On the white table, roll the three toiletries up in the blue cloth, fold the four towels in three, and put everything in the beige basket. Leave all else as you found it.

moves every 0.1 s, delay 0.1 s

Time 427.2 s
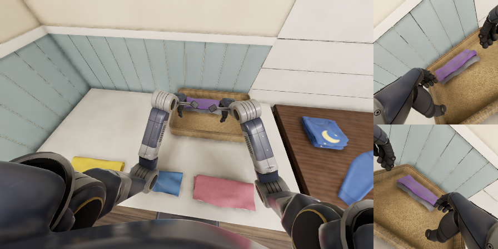C555 R548619349496599515507485599061t515509624i521585625m504584626r488584622l472587609e577619260 L497619357510599512479514403060t515491625i521416625m504416626r488415622l472413609e460623274 E508555

hold
hold
hold
B495498500
B486495500
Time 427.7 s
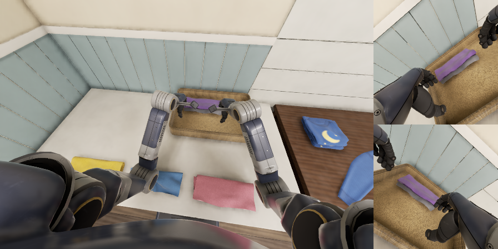C555 R547619349496599515507486599061t515509624i521585625m504584626r488584622l472587609e577619260 L497619357509599511479513403060t515491625i521416625m504416626r488415622l472413609e460623273 E508555

B476492501
B467488501
B459485501
B452483501
B446481501
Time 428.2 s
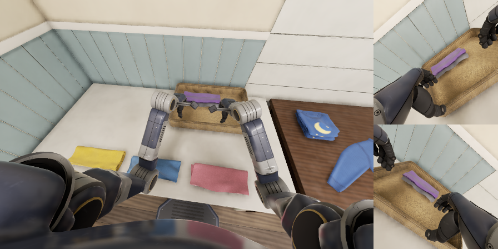C555 R547619348496599515507486599061t515509624i521585625m504584626r488584622l472587609e577619262 L497619356509599511479513403060t515491625i521416625m504416626r488415622l472413609e460623276 E508555

B442479501
B440478501
B439478501
B439478501
B441479501
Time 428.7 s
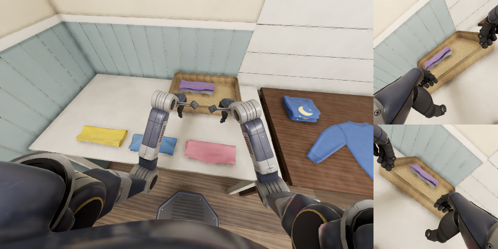C555 R547619349496599515507485599061t515509624i521585625m504584626r488584622l472587609e576619263 L497619357509599511479513403060t515491625i521416625m504416626r488415622l472413609e459623277 E508555

B446480501
B451482501
B458485501
B465488501
B474491500
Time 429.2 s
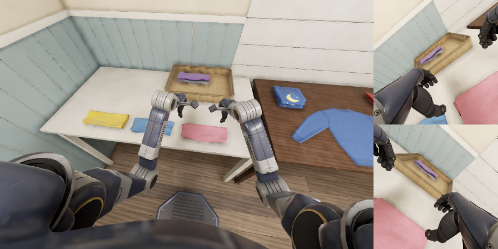C555 R547619349496599515507485599061t515509624i521585625m504584626r488584622l472587609e577619261 L497619358509599512479513403060t515491625i521416625m504416626r488415622l472413609e460623275 E508555

B484494500
B493497500
hold
hold
hold
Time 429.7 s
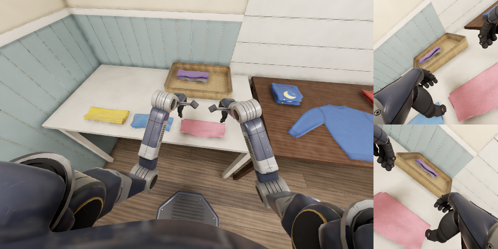C555 R547619349496599515507486599061t515509624i521585625m504584626r488584622l472587609e577619260 L497619357509599511479513403060t515491625i521416625m504416626r488415622l472413609e460623274 E508555

hold
hold
hold
hold
hold
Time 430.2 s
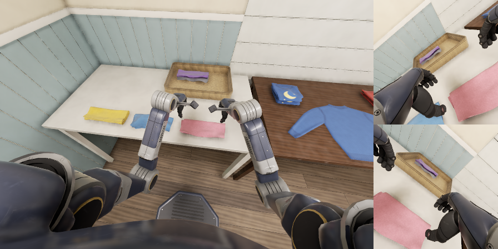C555 R547619349496599515507485599061t515509624i521585625m504584626r488584622l472587609e577619260 L497619357509599511479513403060t515491625i521416625m504416626r488415622l472413609e460623274 E508555

hold
R500504495i500501500m500501500r500501500l500501500 L501504495t500501500i500499500m500499500r500499500l500499500
R501510490 L503510490
R502515488r500501500 L504515487i500499500
R503518487 L505518487
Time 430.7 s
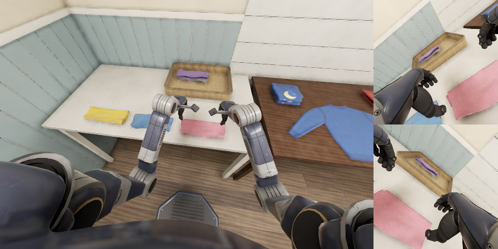C555 R548623346496599515507486599061t515509624i521585625m504585626r488585622l472588609e575622254 L498623354509599511479513403062t515492625i521415625m504415626r487414622l472412609e459624269 E508555

R503519488 L505520488
R502519490 L505521490
R502520491 L504521491
R502521492 L503520492501501500500
R502520494500501500500 L503520494
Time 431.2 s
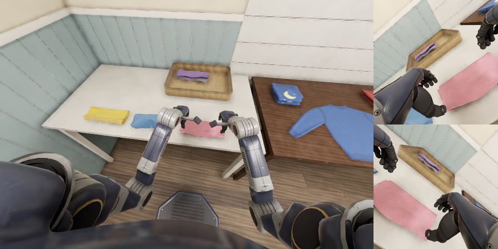C555 R549634341496599515507486599061t515509624i521585625m504585626r488585622l472588609e569626244 L500634349509599512479513403062t515492625i521415625m504415626r487414622l472412609e456627261 E508555

R501520495 L503520495
R501521496 L502521496
R501521497 L501521497
R501521499 L501521499
R501521501500500500500 L500521501
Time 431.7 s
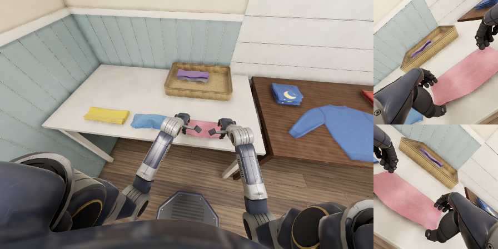C555 R550645339496599515508486599061t515509624i521585625m504585626r488585622l472588609e562628235 L502645347509599512478514403062t515492625i521415625m504415626r487414622l472412609e453628254 E508555

R500519501 L500519502
R500517501 L500517501
R500513500 L500513500
R500509499 L499509499
R500504499 L499504499
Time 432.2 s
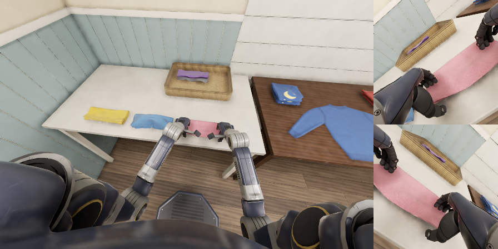C555 R551655340496599514508486599061t515509624i521585625m504585626r488585622l472588609e559628231 L502655348510599512478514403062t515492625i521415625m504415626r487414622l472412609e452628251 E508555

hold
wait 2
R499500500 Lm500499500
L500501500
hold
hold
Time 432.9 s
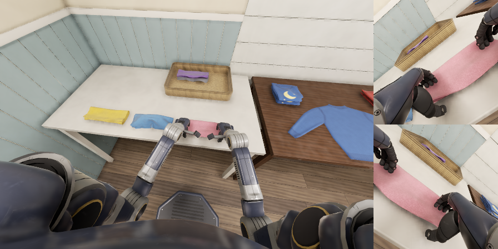C555 R550656340496599515508486599061t515509624i521585625m504585625r488585622l472588609e559628232 L502656348509599512478514403062t515492625i521415625m504415625r488414622l472412609e452628252 E508555

hold
R500501500m501501499 Lm501499500
R500502500 L500501499
R500502500499500501500 L501502500
L501503500
R499502499500500500500t500499500m500500501
R499502499 Lt500499500i500499500m500499500
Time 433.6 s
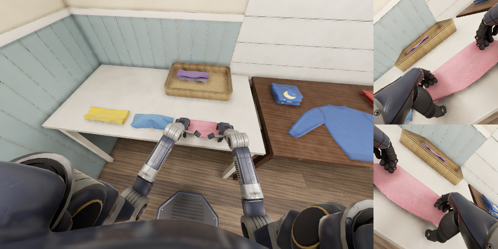C555 R551656341496599514508486599062t515509624i521585625m504585624r488585622l472588609e560628233 L502656349509599512478514403063t515493625i521415625m505415625r488414622l472412609e452628252 E508555

Ri500500501
Rt500499500 Lm499500500
Lt501498500m499500500
Rt500505500i500497500m500495500r500495500l501494500 L500503499500501499500t501495500i500505500m500505500r500505500l500506500
R500503499501500500500 L500503499501501499500
R500503499502500500500m500495500r500495500l500495500 L500503499502500499500i500505500m500505500r500505500l500505500
R500503499502500500500t500505500i500496499m500495500r500495500l500495500 L500503498503500500500t500495500i500505500m500505500r500505500l500505500
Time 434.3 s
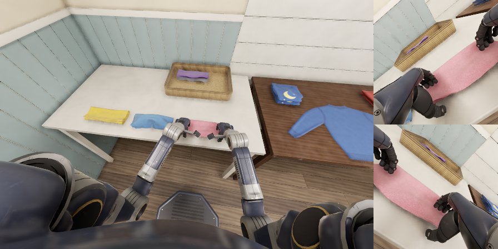C555 R550656341496599515508485599058t515510624i521583626m504583625r488582622l473583609e559628232 L502656349510599512478514404060t515492624i521418625m504417625r488418622l473417609e452628252 E508555

R500503499503500499500t500505500i500496499m500495500r500495500l500495500 L500503498503500500500t500495500i500505500m500505500r500505500l500505500
Rt500505500i500495500m500495500r500495500l500495500 L500504499503500499500t500495500i500505500m500505500r500505500l500505500
R500504499502500500500t500505500i500495500m500495500r500495500l500495500 Lt500494500i500505500m500505500r500505500l500505500
R500504500503500500500t500505500i500495500m500495500r500495500l500495500 L499504500502500499500t501494500i500505500m500505500r500505500l500505500
R500504500503500500500t500505500i500495500m500495500r500495500l500495500 L499504500503500499500t501494500i500505500m500505500r500505500l500505500
